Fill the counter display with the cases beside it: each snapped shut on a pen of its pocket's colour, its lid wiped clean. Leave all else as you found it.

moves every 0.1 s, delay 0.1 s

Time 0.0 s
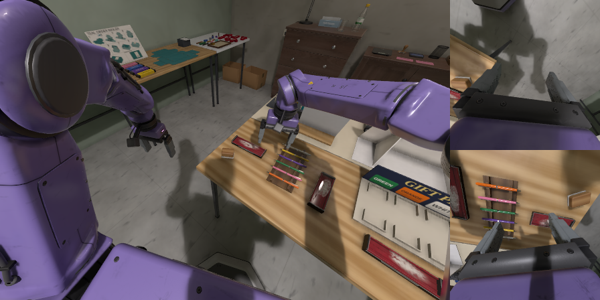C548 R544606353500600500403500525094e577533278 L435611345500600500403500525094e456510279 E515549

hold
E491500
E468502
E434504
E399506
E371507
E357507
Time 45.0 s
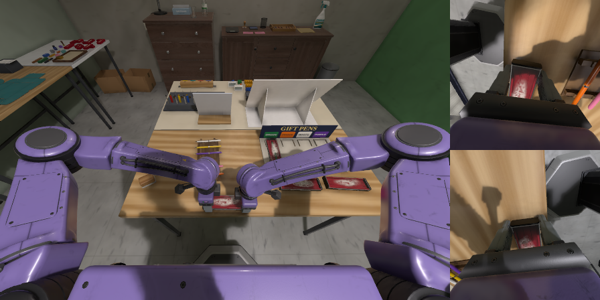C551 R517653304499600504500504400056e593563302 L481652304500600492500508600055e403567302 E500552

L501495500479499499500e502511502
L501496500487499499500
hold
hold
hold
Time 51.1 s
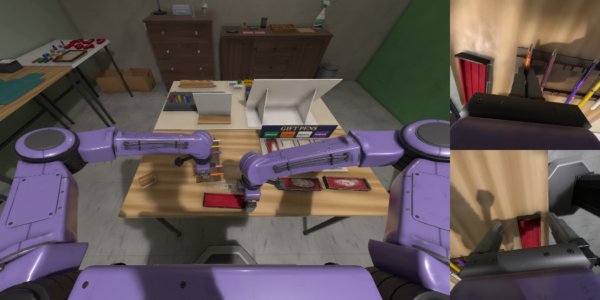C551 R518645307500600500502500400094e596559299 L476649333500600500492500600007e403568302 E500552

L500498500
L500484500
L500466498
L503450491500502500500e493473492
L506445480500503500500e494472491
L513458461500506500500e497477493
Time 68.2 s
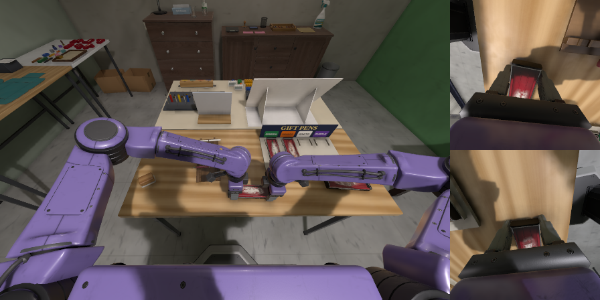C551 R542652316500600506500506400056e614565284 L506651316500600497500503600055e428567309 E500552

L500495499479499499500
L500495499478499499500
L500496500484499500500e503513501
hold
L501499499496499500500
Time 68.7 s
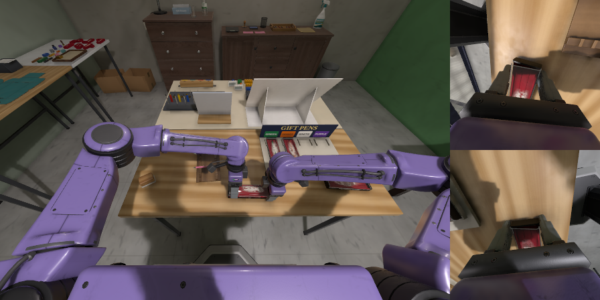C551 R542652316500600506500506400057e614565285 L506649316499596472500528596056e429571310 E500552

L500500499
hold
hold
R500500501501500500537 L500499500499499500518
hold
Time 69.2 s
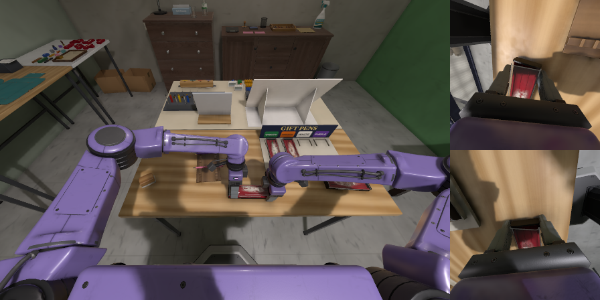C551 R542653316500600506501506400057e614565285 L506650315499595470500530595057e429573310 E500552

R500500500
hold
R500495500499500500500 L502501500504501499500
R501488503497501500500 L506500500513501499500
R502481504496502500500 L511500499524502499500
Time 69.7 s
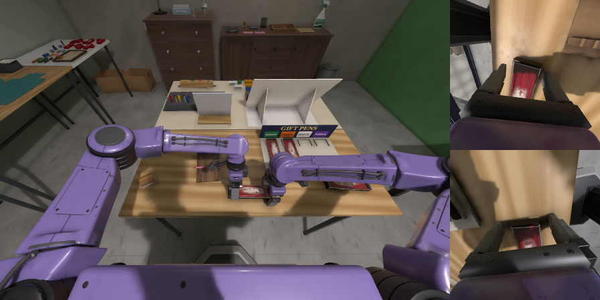C551 R542651316500600505501505400094e614565284 L507650315500596473500527596075e429572310 E500552

R503478505495502500500 L516498499533502499500e511475499
R503482503495501500500 L518497498539502499500e518471498
R502489502 L518496499541501499500e528469496
L517495499540500498500e537468493
L515494500537500498500e542473491
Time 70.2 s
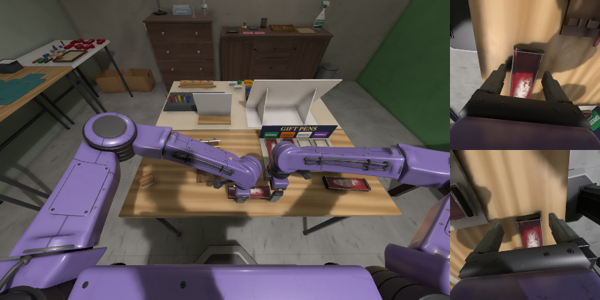C551 R543646317500600500499500400094e614562284 L513650315500598521501479598075e435563309 E500552

L512494502529500499500
L506496506
L502497509507500500500
L500495508
L500490506
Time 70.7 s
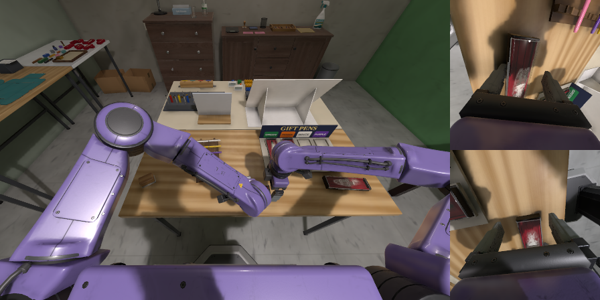C551 R543645317500600500499500400094e614562284 L516647317501587550501450587075e447555307 E500552

L500485504
L500482505
L500481507
L500482510498500500500e489496500
L500484514496500500500
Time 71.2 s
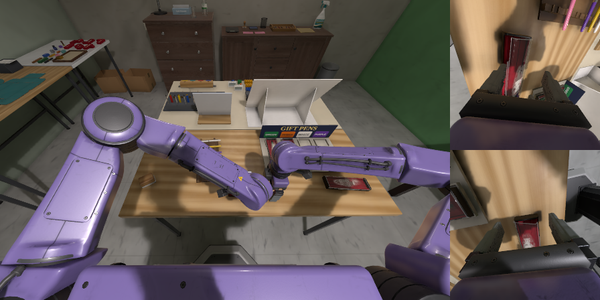C551 R543645317500600500499500400094e614562284 L516641319501587550501450587075e445551306 E500552

L500487519491500500500
L501490524486500500500
L501494529480500500500
L501499532475500501500e489524507
L498498530474500501500e493526507
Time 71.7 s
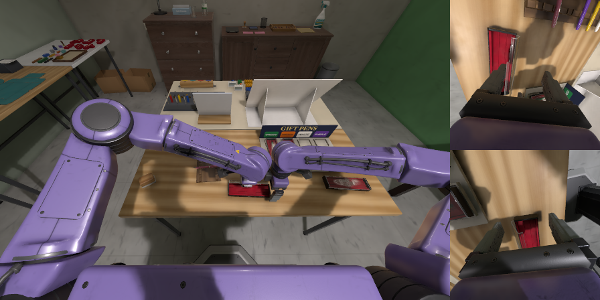C551 R543645317500600500499500400094e614562284 L517636329501594533501467594075e439553307 E500552

L494491522474500501500e495521505
L483488523481499500500
L469491534490498499500
L455498547498497500500
L449502556503496500500e471510500
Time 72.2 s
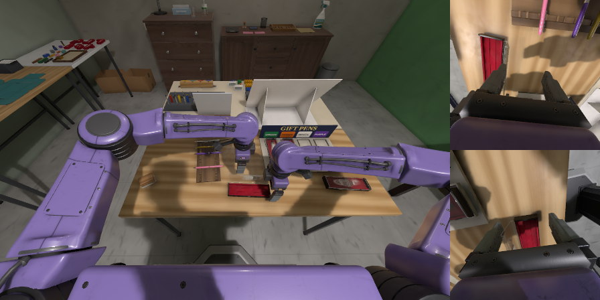C551 R543645317500600500499500400094e614562284 L508633343500600505500495600075e432561309 E500552

L447504558504496500500e472512499
L447505558504496500500e476514499
L447504558504497500500e482511499
L448504558504497501500e488512499
L451504555504497501500e494512500
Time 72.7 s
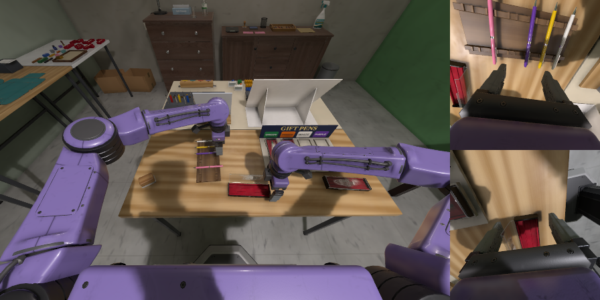C551 R543645317500600500499500400094e614562284 L488635365500600509495491599075e424566308 E500552

L455504550504496501500e499511501
L465505539e501510500
L477507526
L488507513
L496505506
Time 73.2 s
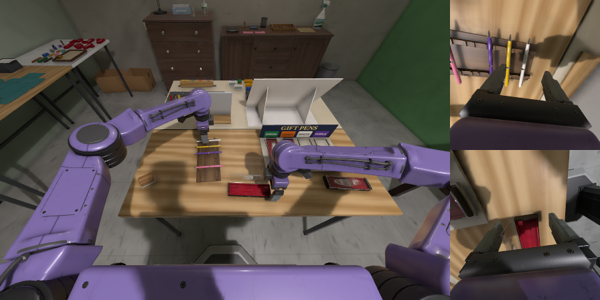C551 R543644317500600500499500400094e615561283 L472637383499599513491487599075e423570309 E500552

L499501502
L500500500501500500500
hold
hold
L500500500
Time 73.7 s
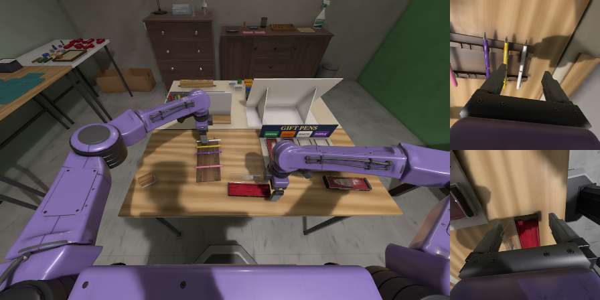C551 R543644317500600500499500400094e615561284 L471638384499599514491486599075e423570309 E500552

L500504500500500500460
L501510499500500500460
L501517498500500500460
L501521497500500500483
L501523497
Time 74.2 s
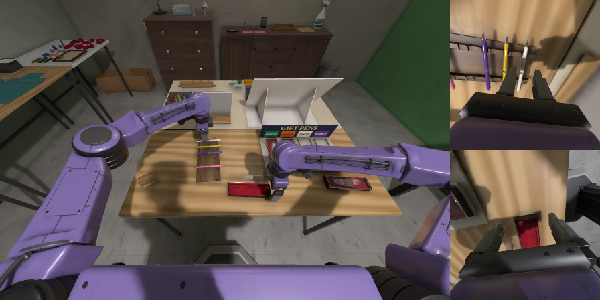C551 R543644317500600500499500400094e615561284 L471641383499599514491486599035e423571309 E500552

L501522497500501500500
L501517498
hold
hold
hold
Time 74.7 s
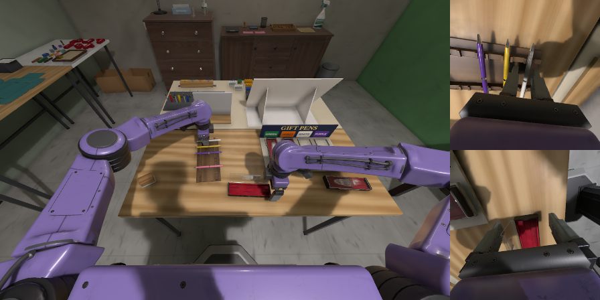C551 R543644317500600500499500400094e615561284 L471649382499599514492486599028e424575309 E500552

hold
L500500500500500500472
hold
hold
hold
L500491500e497498500
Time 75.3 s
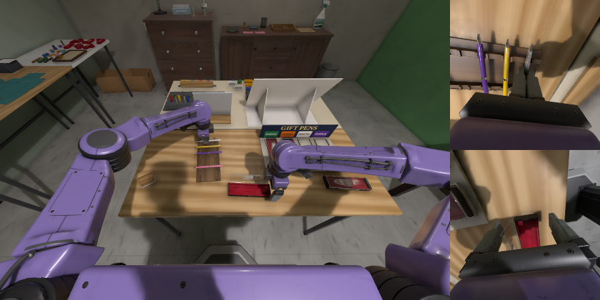C551 R543644317500600500499500400094e615562284 L471648383499599514492486599007e424575309 E500552

L500473500e495491499
L505459491
L514454474499501500500
L526465453497502500500
L534479440495503500500e488479495
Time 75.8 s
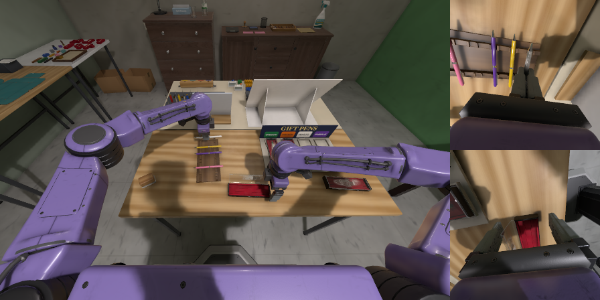C551 R543645317500600500499500400094e615562284 L474637378499599514493486599007e421570308 E500552

L538492432494504500500e492485496
L539499429494504500500e496489497
L539501428495504500500e503488499
L540501428495504500500e509488500
L540501428495504500500e514489501
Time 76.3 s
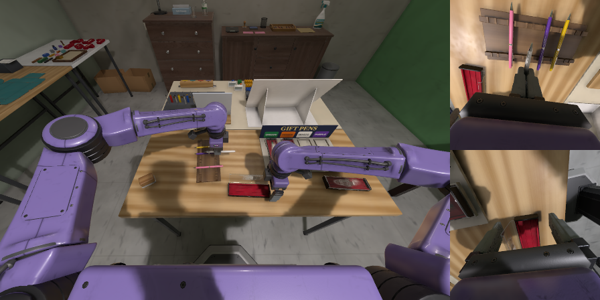C551 R543645317500600500499500400094e615562284 L492633347500600507498493600007e418562307 E500552

L541501428494504500500e519490502
L539505433495504500500e523493503
L536510442496503500500e527498504
L531518457499502499500
L528526474503501499500
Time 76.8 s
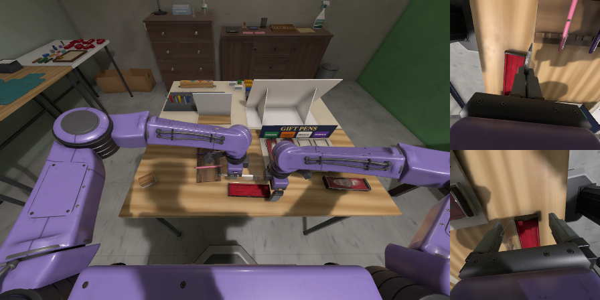C551 R543645317500600500499500400094e614562284 L506635323500600502503498600007e425559308 E500552

L524530488506500499500
L520531496508500499500
L514528499507500499500e517512502
L507524500e510514502
L502518500
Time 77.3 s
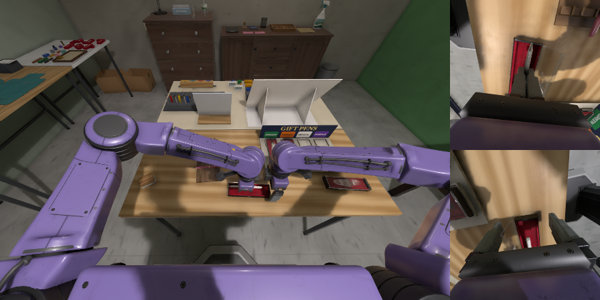C551 R543645317500600500499500400094e614562284 L515647318500600510504490599007e436562309 E500552

L500510500
hold
hold
hold
L500500500500500500510
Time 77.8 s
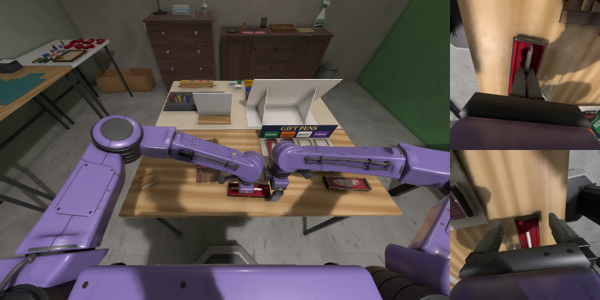C551 R543645317500600500499500400094e614562284 L516651318501599511504489599007e437565309 E500552

L500500500500500500507
hold
hold
L498493498
L494482496500498500500
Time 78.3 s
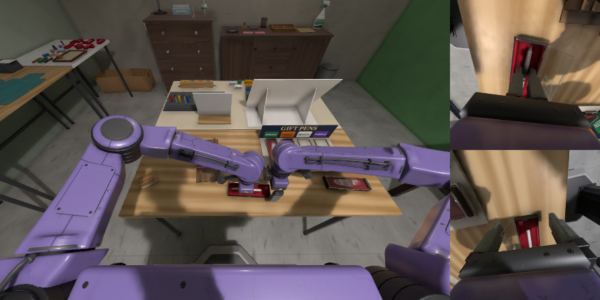C551 R543645317500600500499500400094e614562284 L516651318501599511504489599014e437565309 E500552

R497497498 L481474490498498500500e479482497
R493492494500501500500 L461474482495498500500e460481494
R490488487 L446481472493499501500e445487492
R490489479 L438489464493499501500
R488493473498500500500 L444495462494500501500
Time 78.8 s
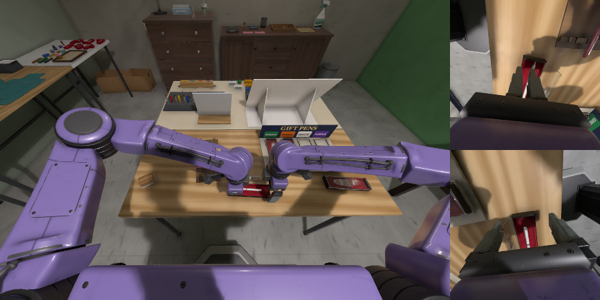C551 R541642314500600500498500400094e614560284 L500642310501600505501495600014e421558307 E500552

R482498471494500500500 L455499466495500501500
R473501473489500501500e480497521 L471500477
R464503476485500500500e469498531 L484501488
R464506482485500501500 L494501496499500500500
R472509487488500500500
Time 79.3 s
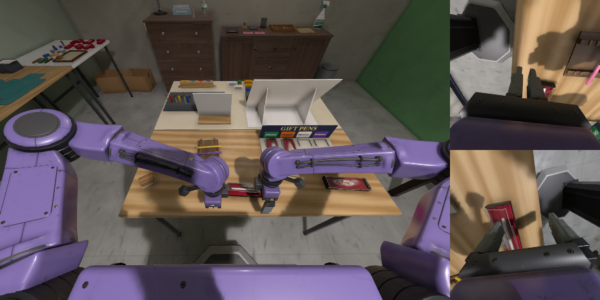C551 R531642304500599488498488401094e609558289 L488641300500600501501499600014e410556303 E500552

R484513493493500501500
R493516496
R498516499
R500513499
R500504499
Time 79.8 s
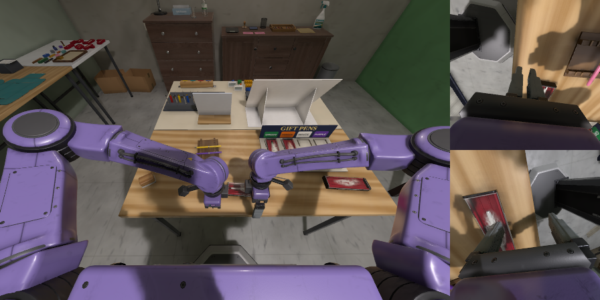C551 R525646302499598481498481402093e601560296 L488641300500600501501499600014e409556303 E500552

R500491499e501499498
R499487509500500500500
R497490527508500500500
R495502540514500500500
R494513545516500500500e489506509
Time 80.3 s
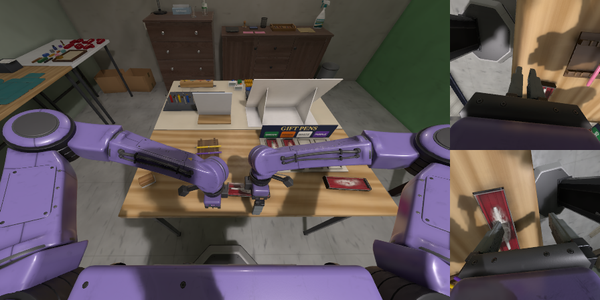C551 R524643306500599486498486401094e601558295 L488641300500600500501500600014e409556303 E500552

R495521536513500500500e491511509
R498525522e495514507
R500522508504500500500e496512505 L500500500
R500514501
hold
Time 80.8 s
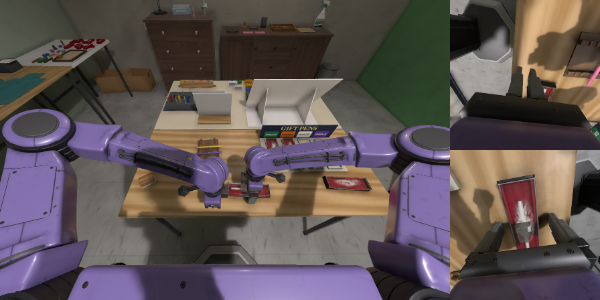C551 R523652317500600500498500400094e598562299 L488641300500600500501500600014e409556303 E500552

hold
hold
R501500500500500500460
R501500500500500500460
R500500500500500500460
R500500500500500500460
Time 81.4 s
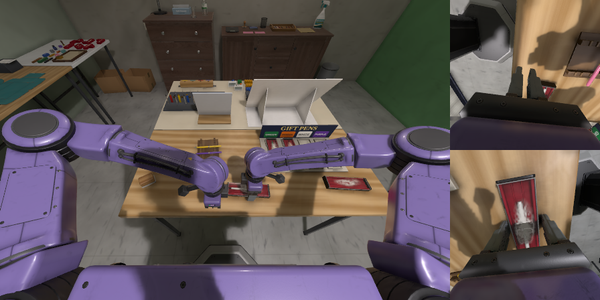C551 R523652317500600500498500400057e597563299 L488641300500600500501500600014e409556303 E500552

R500497500500500500490
R501483500500500500490
R504467502500501500490
R519462511500510500500e517483483
R536469521500520500500e527488476
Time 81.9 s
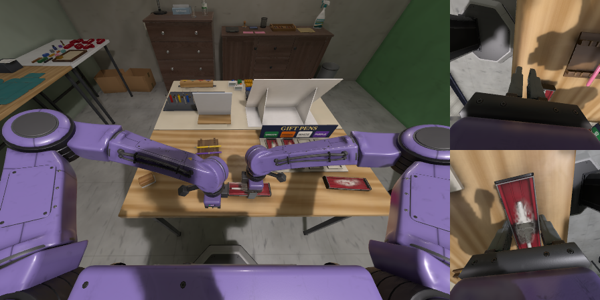C551 R524646317500600500497500400056e600558296 L488641300500600500501500600014e409556302 E500552

R553482532500530500500e534498471
R563493537500535500500
R567498540500538499500
R568500540500538499500
R568500540500538499500e518506480
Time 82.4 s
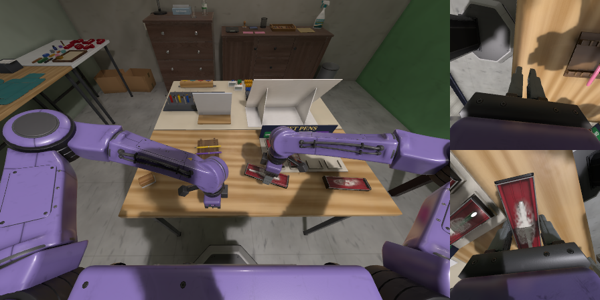C551 R544640330499600500459500409056e611558286 L488641300500600500501500600014e409556303 E500552

R568500540500538500500e515506483
R568500540500538500500e510507489
R568500541500538499500e505505495
R567500540500537499500
R566500539500537499500
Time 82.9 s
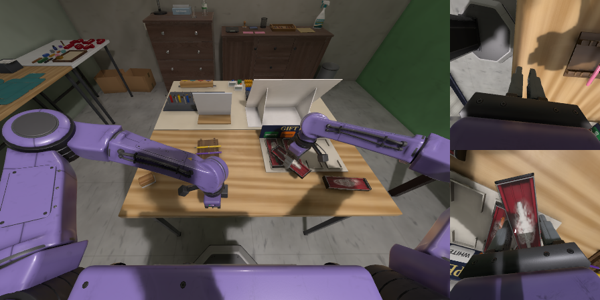C551 R572640347499600500417499445056e617560280 L488641300500600501501499600014e409556303 E500552

R561500536501535499500
R554501533501531499500
R542506526501524499500
R530511519500516499500
R517514511500509499500
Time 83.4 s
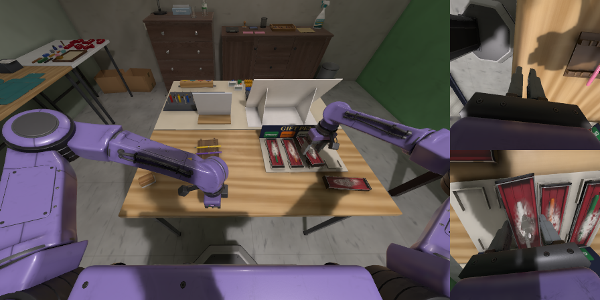C551 R597641362499600500400499491056e615561283 L488641300500600501501499600014e409556303 E500552

R507515505
R502510502501501500500e500507502
Re502506499
hold
hold
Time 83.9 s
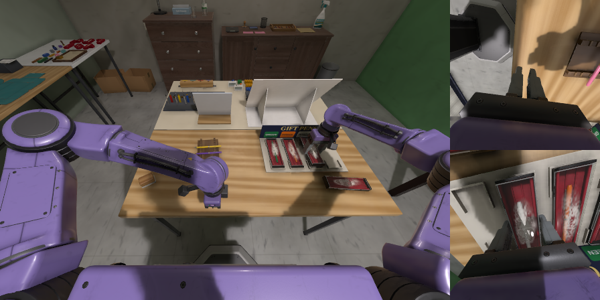C551 R602646365500600500400500498056e613564286 L488641300500600500501500600014e409556303 E500552

R499500499
hold
hold
R499504500
R499509500
R499512500
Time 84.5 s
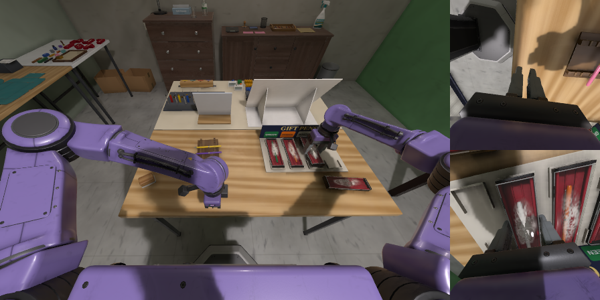C551 R602646365500600500400500498056e613564285 L488641300500600500501500600014e409556303 E500552

R500512500
hold
R501509499498500499500
hold
hold
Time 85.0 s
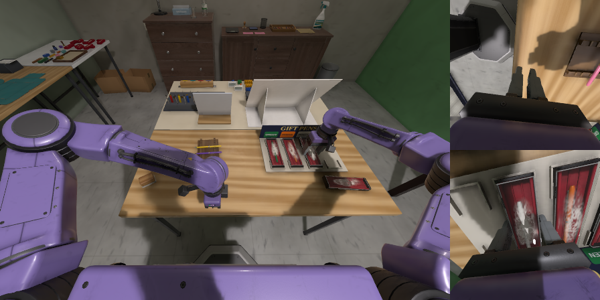C551 R602648365499600502400499498057e614565286 L488641300500600501501499600014e410556303 E500552

R501499499
R501493499
R501492499
hold
hold
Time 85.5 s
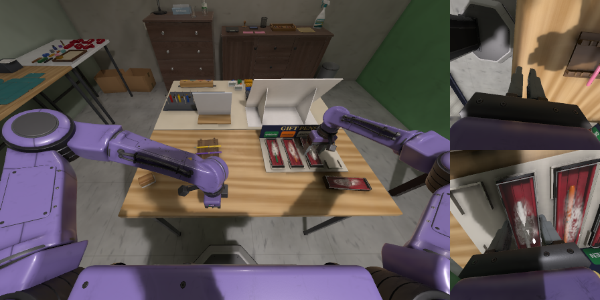C551 R602647364500600500400500498056e613564285 L488641300500600500501500600014e409556302 E500552

hold
hold
hold
R500500500
R500503500
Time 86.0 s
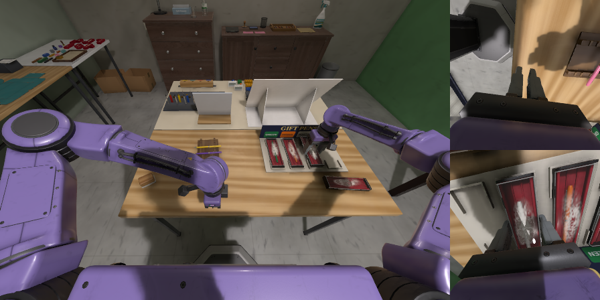C551 R602646364500600500400500498056e613564286 L488641300500600500501500600014e409556302 E500552

R501507500
R501510500
R500510500
hold
R499504500
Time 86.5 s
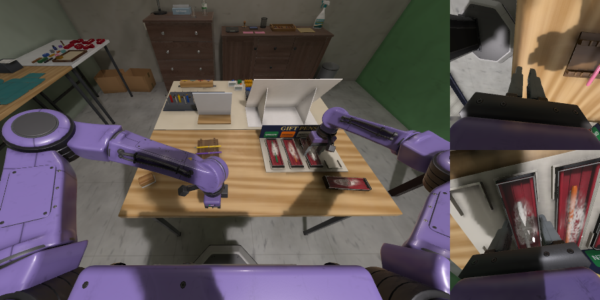C551 R602649365501600499400501498056e613565287 L488641300500600500501499600014e409556303 E500552

R500503500501500501500
R500503501
hold
hold
R500503500501500501519
hold
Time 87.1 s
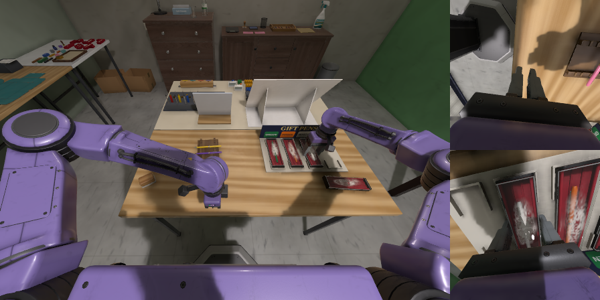C551 R602649365501600499400500498056e612565288 L488641300500600501501499600014e410556303 E500552

hold
hold
R499496500501500500500
R501483499
R504471496501498500500
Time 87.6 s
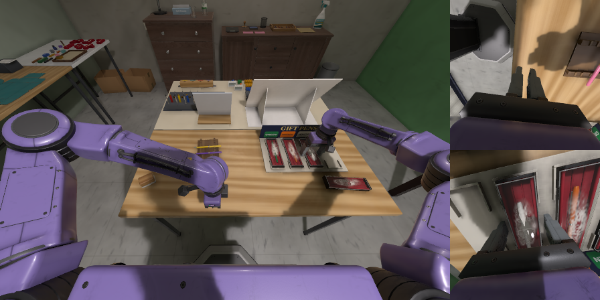C551 R602650365500600500400500498075e613565287 L488641300500600500501500600014e409556303 E500552

R514469488500488500500e515493480
R524477479500477500500
R534490471500467500500
R539498466500462500500
R542501464500460500500
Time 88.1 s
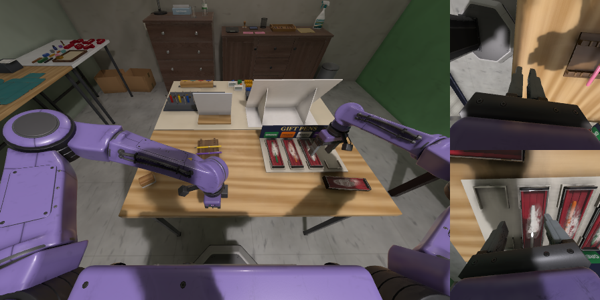C551 R610641358500600500404500472075e621565275 L488642300500600500501500600014e409557303 E500552

R542502462499460500500
R542502462500460500500
R543502462500460500500
R543502463500460500500
R543502463499460500500
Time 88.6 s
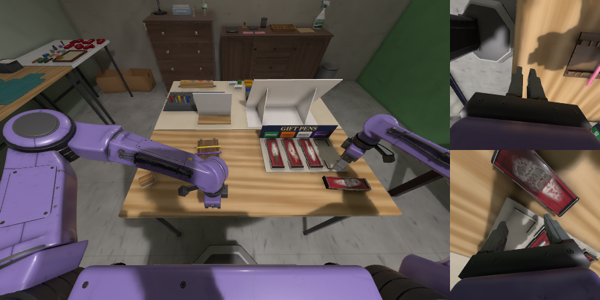C551 R627641343500600500432500427075e628569261 L488642300500600500501500600014e409556303 E500552

R542502463499460499500
R540502465500462499500
R534502470500468500500
R526502477500475500500
R516501486500485500500
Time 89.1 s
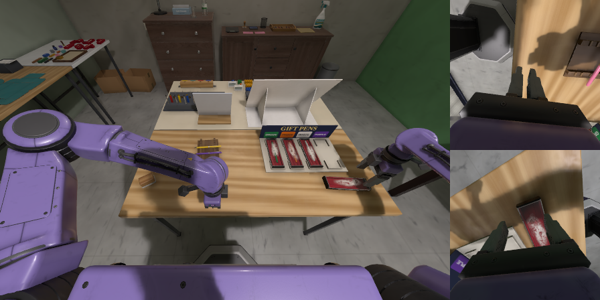C551 R644642328500600500481500402075e631576246 L488642300500600500501500600014e409556303 E500552

hold
hold
hold
R500510500501499499500
R501521499503499499500
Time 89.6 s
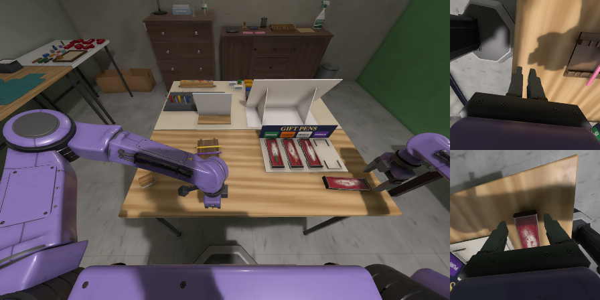C551 R648643325500600500494500400075e632577243 L488642300500600500501500600014e409556303 E500552

R501529499505498499500
R501528499506499500500
R500519500
hold
hold
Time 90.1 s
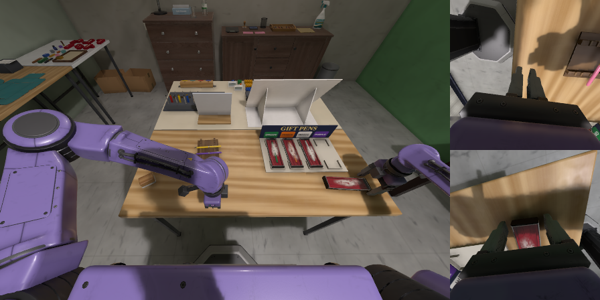C551 R649652325500600506496506400075e631579241 L488642300500600500501500600014e409556303 E500552

R500500500
hold
R500500500500500500460 L500500500500500500540
R500500500500500500460 L500500500500500500540
R500500500500500500460 L500500500500500500540
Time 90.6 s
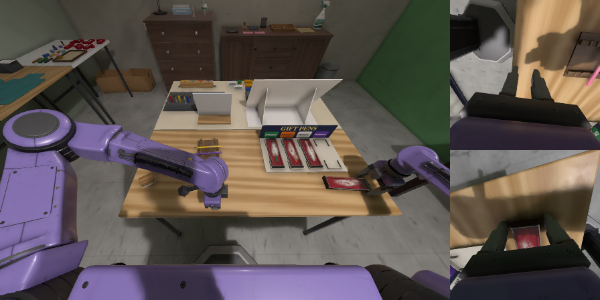C551 R649653325500600506496506400061e632579241 L488642300500600500501500600044e409556303 E500552

R500500500500500500490 L500500500500500500521
R500500500500500500490
R500500500500500500490
R500497500
R498482500 L500500501
R493465499 L500500503
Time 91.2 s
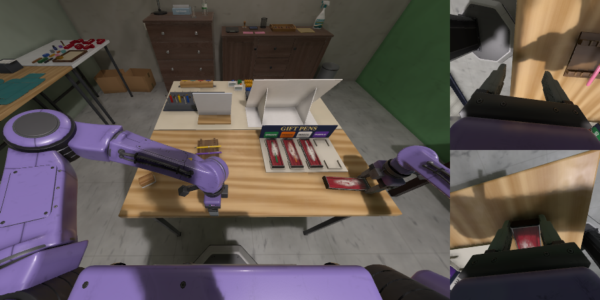C551 R649653325500600506496506400056e632579241 L488642300500600500501500600075e409556303 E500552

R473461498 L500500505
R450468496500499500500 L500500507
R430483494 L501501509e500505501
R422492494 L502501511
R419498493500499501500 L502501512500499500500
